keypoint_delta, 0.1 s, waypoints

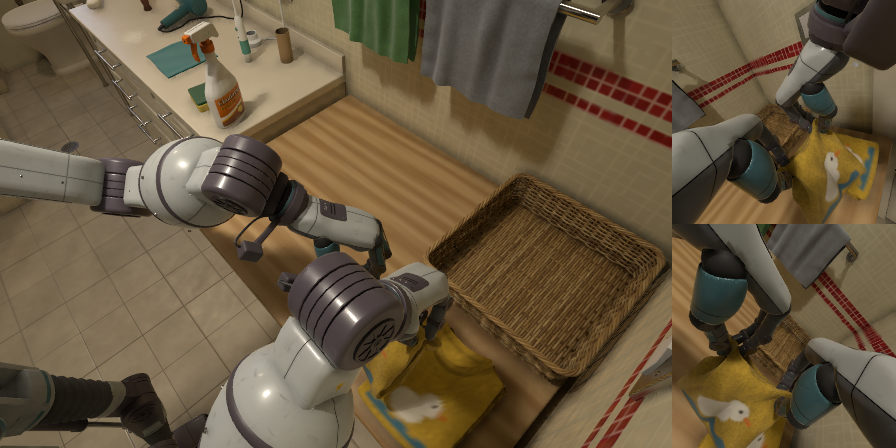R 78 562 225, 13 98 -14, 68 2 73, 4, tips 24 47 152, 30 72 155, 7 71 154. L -4 562 317, 11 98 -15, -99 9 -14, 1, tips 22 -50 151, 30 -73 154, 5 -71 153. Base. Camera 771, -5 79 61, 100 7 0

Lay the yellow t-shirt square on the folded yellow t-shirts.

R521505469503501504497500497t502530487i499476490m500491496 L517506470507500499498501498t503473488i499522491m501508496 B500500500
